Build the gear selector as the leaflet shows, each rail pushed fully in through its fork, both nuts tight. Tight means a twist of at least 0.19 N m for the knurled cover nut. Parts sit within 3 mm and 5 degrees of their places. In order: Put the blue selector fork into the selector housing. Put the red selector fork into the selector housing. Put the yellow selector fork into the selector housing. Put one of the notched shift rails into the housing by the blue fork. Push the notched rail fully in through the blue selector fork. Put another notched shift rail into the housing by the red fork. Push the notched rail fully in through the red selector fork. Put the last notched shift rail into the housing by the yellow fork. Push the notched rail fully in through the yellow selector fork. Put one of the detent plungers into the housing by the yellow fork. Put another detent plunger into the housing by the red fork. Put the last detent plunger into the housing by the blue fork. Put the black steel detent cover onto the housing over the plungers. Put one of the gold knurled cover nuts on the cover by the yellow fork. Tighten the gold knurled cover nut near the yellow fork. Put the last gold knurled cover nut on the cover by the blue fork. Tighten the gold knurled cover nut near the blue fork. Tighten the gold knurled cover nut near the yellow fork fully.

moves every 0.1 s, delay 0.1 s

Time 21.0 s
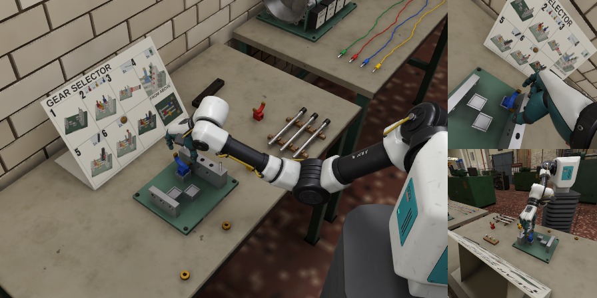C546 R468744480500600499422501563048t515503624i515590626m506543574r490540565l479539559e555730441

R501495498501500500500
hold
R501498499
hold
R501498500t500503500i500497500
R505496504500503500500t500505500i500495500
R510493510500507500500t500503500i500498500
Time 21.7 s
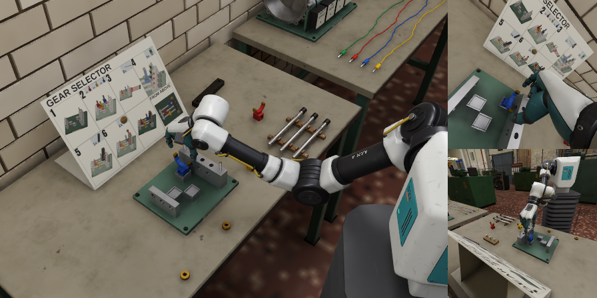C546 R468743481500600500423500563046t515505625i515588626m506543574r490540566l479539559e555730441

R519492520500514500500t500507500i500494500m500500499
R527492528501520500500t500499500i500501500m500501500
R533497535501525500500
R535501539500528500500t500497500m500500501
R536505540500528500500
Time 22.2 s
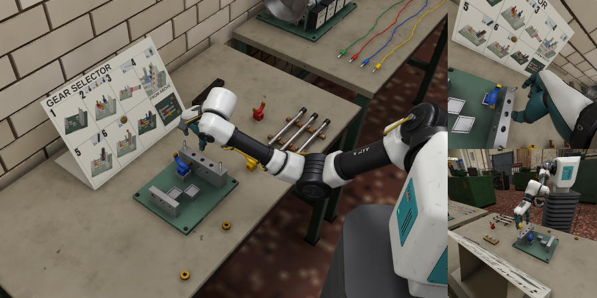C546 R480742494500600500446500584043t515507625i515587626m506544574r490540566l479539559e561731450

R536505540500528500500
R537507540500528499500
R537506540500529499500
R536507540501528500500
R535506539501528500500
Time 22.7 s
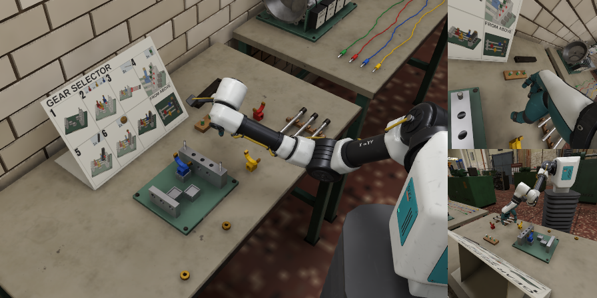C546 R498746516500600499494501600044t515507625i515587626m506544575r490540566l479539559e569729463

R536506540501528499500
R536505540500528499500
R537506540500528500500
R536506539501528500500
R535506537501526500500
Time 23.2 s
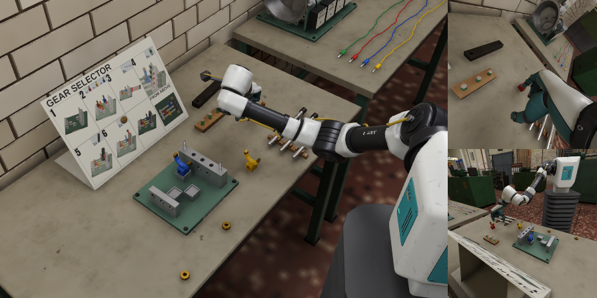C546 R516750537500600500542500591044t515507625i515587626m506544575r490540566l479539559e573722474

R532505534500524500500
R524503526500518500500
R515501515500512500500
R508499506501506499500
hold
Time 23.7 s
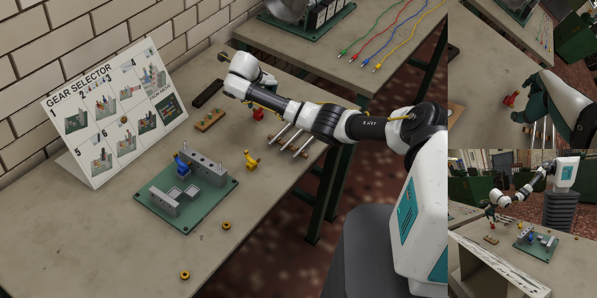C546 R528753551500600499569501572044t515507625i515587626m506544575r490540566l479539559e571715479

hold
hold
hold
R501501499
R501504499
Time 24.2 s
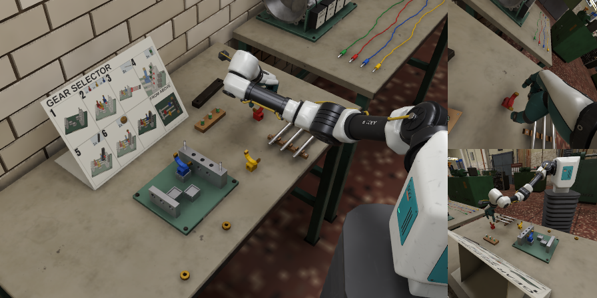C546 R528753551501600500570499572044t515507625i515587626m506544575r490540566l479539559e571715479

R501508498500501501500
R501512498
R501513498
R501511498
R501507498
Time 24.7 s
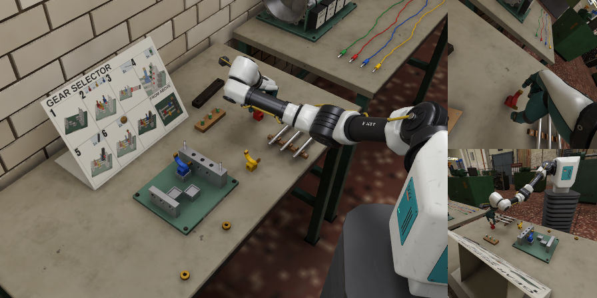C546 R528760551500600500570500571044t515507625i515587626m506544575r490540566l479539559e570717477

R501503499
R501500499
hold
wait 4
R502498498
hold
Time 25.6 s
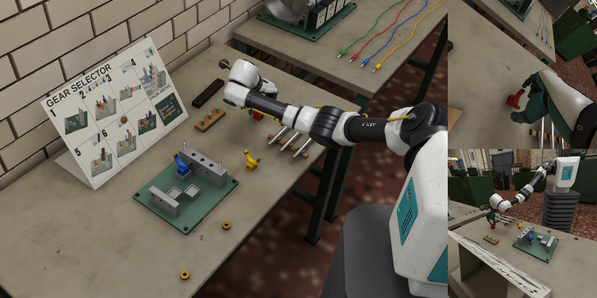C546 R528761551500600500570500571044t515507625i515587626m506544575r490540566l479539559e570717477

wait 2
Rt500504500i500496500
hold
Rt500504500i500496500
Rt500503500i500496500
Rt500503500i500496500
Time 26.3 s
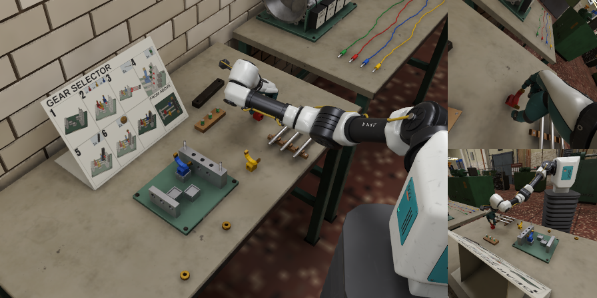C546 R528761551500600500570500571038t515511625i515583626m506544575r490540566l479539559e571717477

Rt500503500i500496500
Rt500503500i500495500
Rt500504500i500495500
Ri500498500
Rt501504499i501495499
Rt501512499i501487498m500500497r500501498l500501498
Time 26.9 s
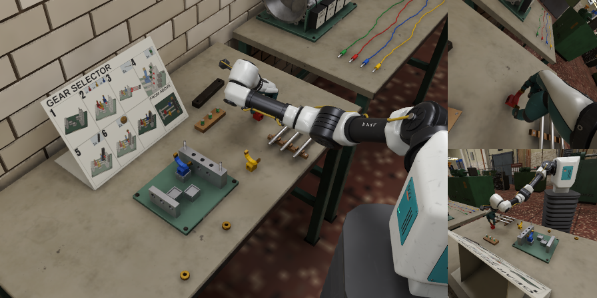C546 R528761551500600500570500571031t515515625i515578626m506544575r490540566l479539559e571717477

Rt501519497i502479496r500500497l501500497
R500496498t501521496i502479495m500500497r500500497l501500497
R500492498t502523495i503477495m500500497r500500497l501501497
R497487493500497500500m500500497r500500497l500500498
R492482485500493500500m500500497r500500497l500500498
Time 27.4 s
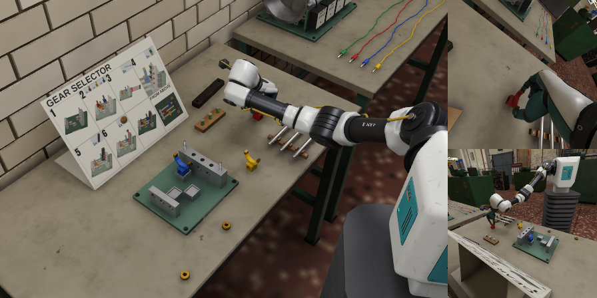C546 R528760551500600500570500571029t515516624i515575625m506544570r490540561l479540555e571717477

R484479474500487500500m500500497r500500497l500500498
R475479464500481500500
R470480456500477500500m500500497r500501498l500501498
R468481454500476500500
R467482453500476500500m500500497r499501498
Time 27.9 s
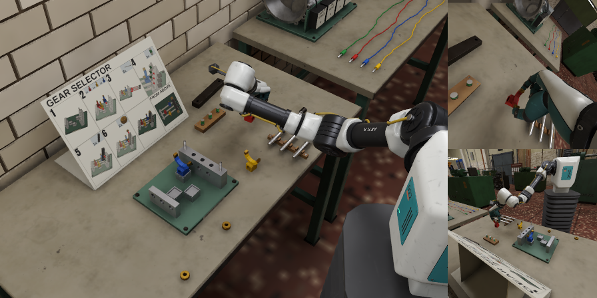C546 R517751535500600500546500589029t515516624i516576626m506544566r491541558l479540552e573724471

R467482453500476500500
R467482453500475500500t502522496m500501498r499501499l500501499
R467482453500475500500
R467482454499476500500
R468482454499476500500r500502499
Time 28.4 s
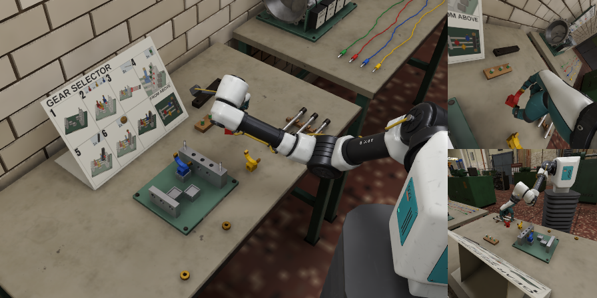C546 R500742511500600501505499600029t515516624i516576625m506545563r490542556l478541551e565730457

R467481453500475501500
R467482453500475501500
R468482453500476500500
R467483453500475500500
R467487453499475500500
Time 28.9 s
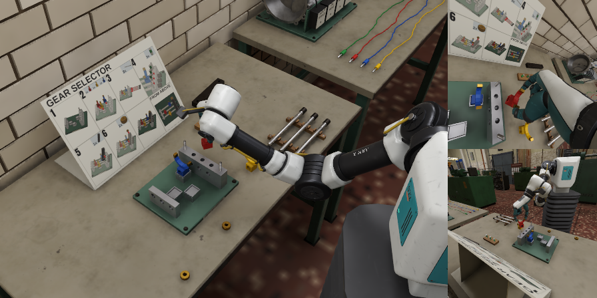C546 R483734487500600501462500593029t515516624i516576625m506545563r490543556l478541551e554730439

R468494454499476501500
R471506457500478501500
R474519461500480501500
R479529468500483500500
R484532476500487500500
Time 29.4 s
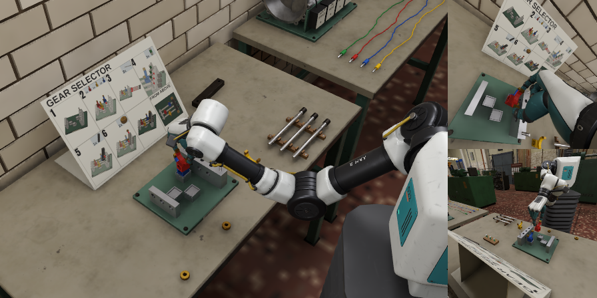C546 R467737466500600501429500571029t515516624i516576626m506545563r490543556l478541551e550729425

R490526484499492501500
R495516490499495501500
R498507494
hold
hold
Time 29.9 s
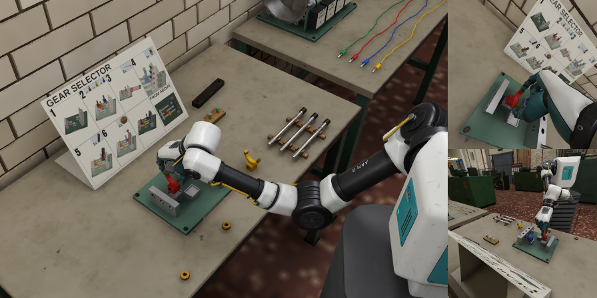C546 R463747460500600500422500562029t515516624i516576626m506545563r490543556l478541551e552731423

hold
hold
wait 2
R501499500
R500500500500501500500
R500502501500502499500
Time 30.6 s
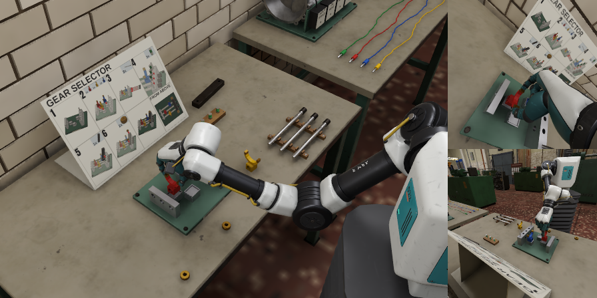C546 R463748460500600500422500563029t515516624i516576626m506545563r490543556l478541551e552731423

R500504500
R501505500
R501506499500501500500
R501504499
R501502499
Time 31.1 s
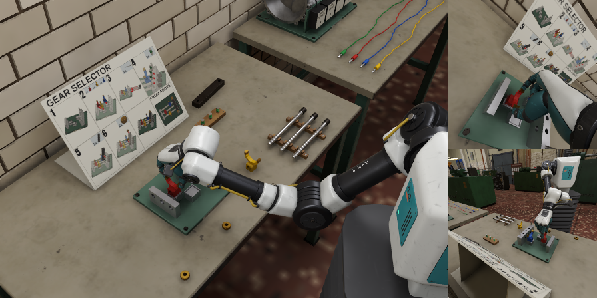C546 R463751460501600499423501564029t515516624i516576626m506545563r490543556l478541551e553731423

hold
hold
Rt503523496
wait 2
Rt501512498i500489498
Rt499500500i500501500
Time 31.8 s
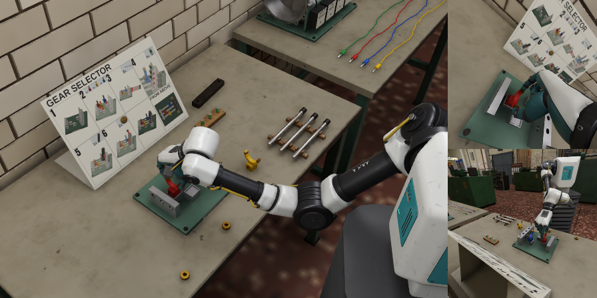C546 R463751460501600499423501564030t516515624i516575625m506545563r490543556l478541551e553731423

Rt499498500i500502500
Rt500496500i501504500
Rt500493500i500508500m500499503r500499502l500499501
Rm500499506r500496503l501497503
Rt500497500r500499505l501498505
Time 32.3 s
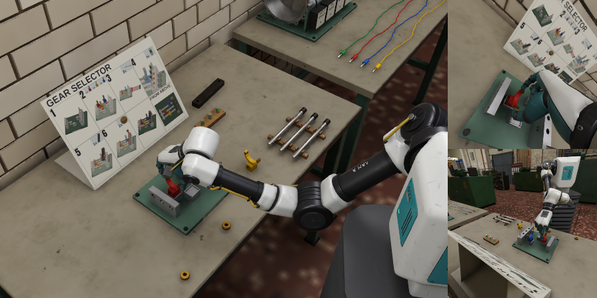C546 R463752460501600499423501564041t515508624i516584626m506544566r490541557l478540552e553731423

Ri499501500m500500506r500499504
R501497498t500501500m500500506r500501505l500500502
R501494498l500501503
R501487499r500500503
R501479499501502501500m500500501r500500502l500500502
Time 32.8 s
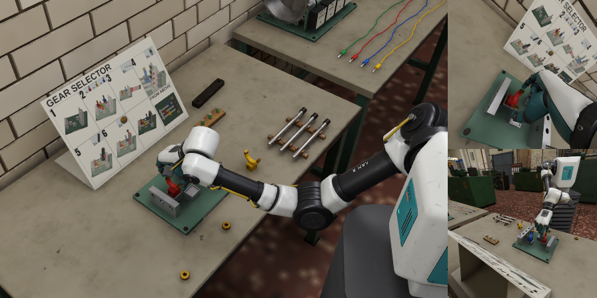C546 R463750460501600499423501564041t515508624i515585626m506543573r490541564l478540558e552731423

R501476499501504501500l500500501
R501479498500504500500r500499501
R501485499500503500500r500499501l501500501
hold
hold
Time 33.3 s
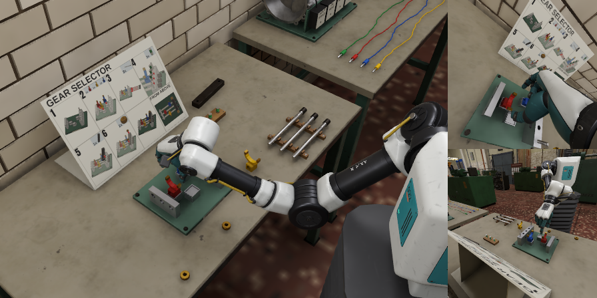C546 R463742460500600500427500568041t515508624i515585626m506543574r490540566l479539559e550729422

hold
hold
hold
R500499499
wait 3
R501495499
R501489499e500490501
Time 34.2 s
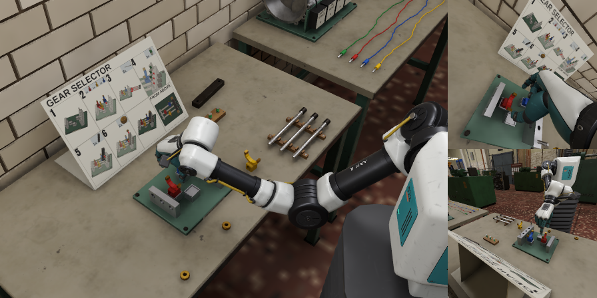C546 R463742460500600500427500568041t515508624i515585626m506543574r490540566l479539559e549729422

R501480499e500480501
R501472499e500473501
R501472499e500474501
R501474499e500476501
R500478499e500477501
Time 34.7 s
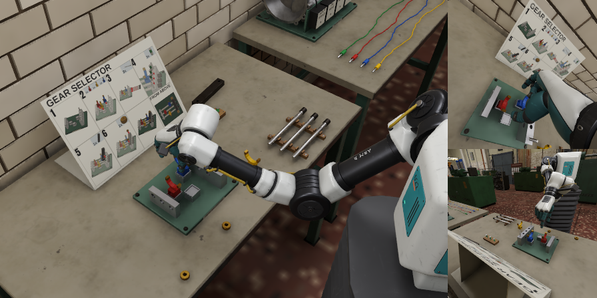C546 R463728460500600500427500568041t515508624i515585626m506543574r490540566l479539559e549717422

R501484499e502480501
R501492499
hold
hold
hold
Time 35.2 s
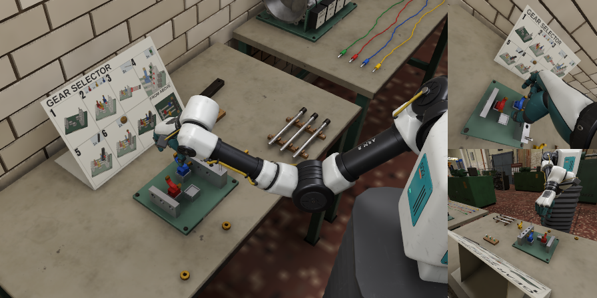C546 R463726461500600500427500568041t515508624i515585626m506543574r490540566l479539559e550712422

hold
R502497499t500498500i500502500
R506500501t500496500i500505500
R513503505i500504500
R524508512
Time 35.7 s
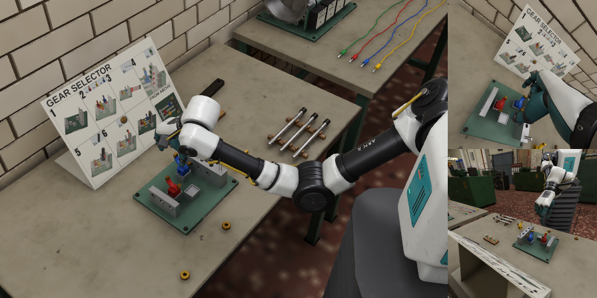C546 R465727462500600500427500568046t515505624i515589626m506543574r490540566l479539559e552714423

R534512517
R541516521
R544517523
R544518523
R545518523
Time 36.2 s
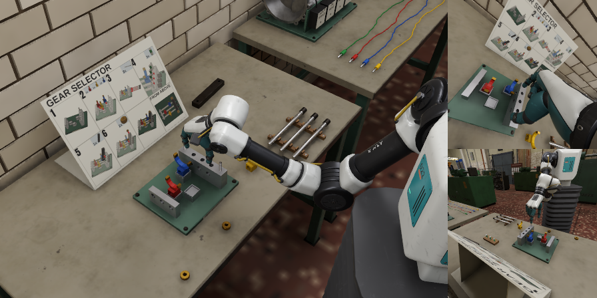C546 R485736473500600500427500568047t515505624i515589626m506543574r490540566l479539559e570725434

R545518523
R545518523
R544517523
R543517523
R542517522
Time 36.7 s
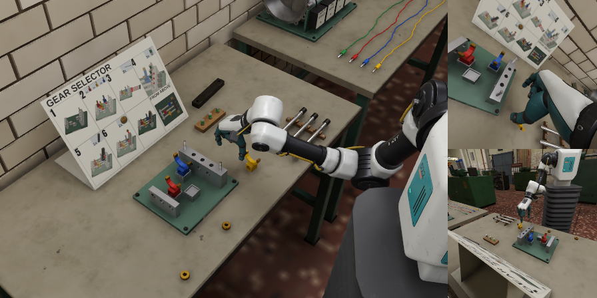C546 R507746486500600500427500568047t515505624i515589626m506543574r490540566l479539559e599726454

R538515519
R528511514
R518507509
R508502504
hold
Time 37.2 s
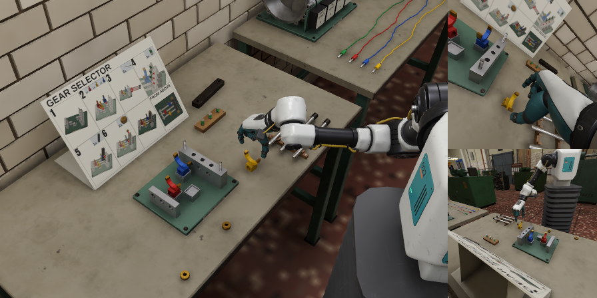C546 R520752493499600500427500568047t515505624i515589626m506543574r490540566l479539559e618717469

R499499499
hold
hold
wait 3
R499499499
R498499499
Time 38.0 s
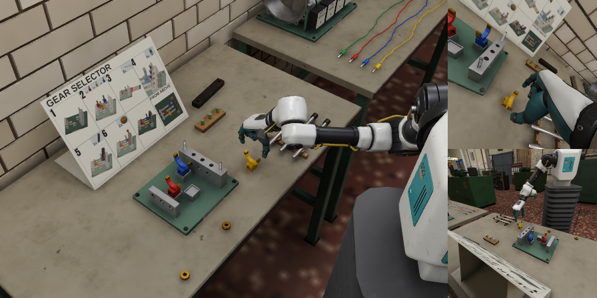C546 R520752493500600500427500568047t515505624i515589626m506543574r490540566l479539559e618717469

hold
hold
hold
R500501499500501500500
R500504499
R499509499
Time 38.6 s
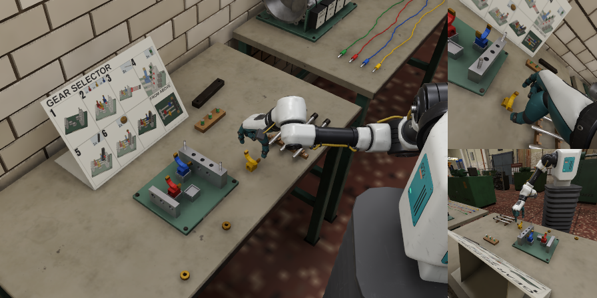C546 R520752493500600500427500569047t515505624i515589626m506543574r490540566l479539559e618718468

R499513499500501500500
R499514499
R499512498
R500508499
R500504499
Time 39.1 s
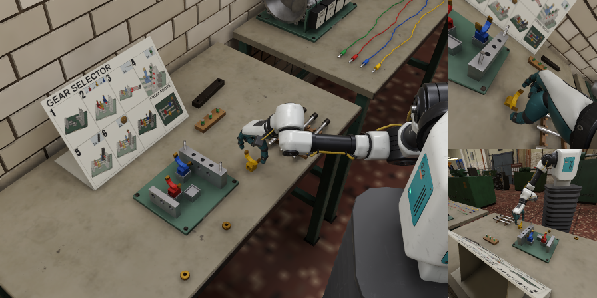C546 R520759493500600500428500570047t515505624i515589626m506543574r490540566l479539559e617721463

hold
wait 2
Rt500505500i500496500
hold
Ri500496500
Rt500504500i500496500
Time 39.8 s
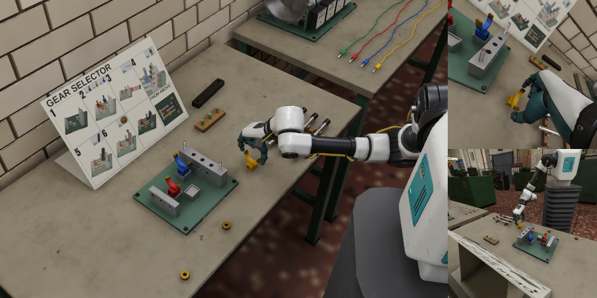C546 R520760493500600500428500570041t515509624i515586626m506543574r490540566l479539559e617721463

Rt500504500i500496500
Ri500496500
Rt500503500i500495500
Rt500499500i500495500
Rt500503500
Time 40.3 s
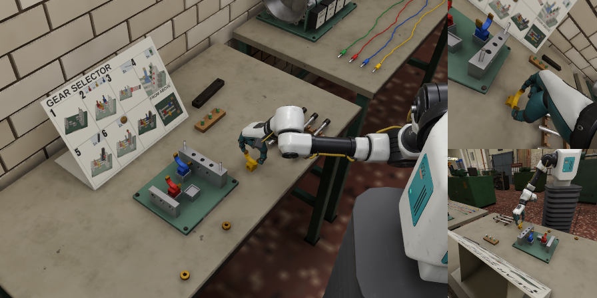C546 R520760493500600500428500569035t515512624i515580626m506543574r490540566l479539559e617721463

Rt501513499i501489499m500500498r500500498l500500498
Rt501522497i502482497m500500497r500500497
Rt501523496i502480496m500500497r500500497l501500497
R499497499t501524496i502477495m500500497r500500497
R499494499m500500497r500500497l501501498
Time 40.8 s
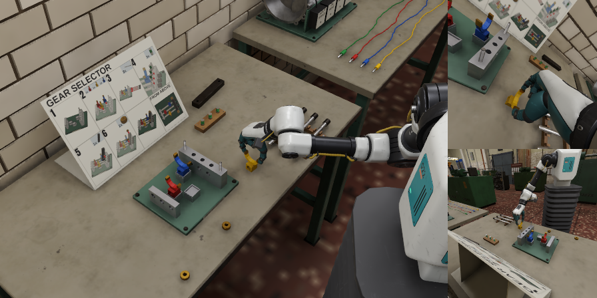C546 R520760493500600500428500570032t515514624i515579626m506543571r490540563l479539557e617721463

R496485496m500500497r500500497l500500498
R490475492m500500497r500500497l500500498
R482465487500499500500
R475459483500498499500m500500497r500501497l500501498
R471455479500498499500
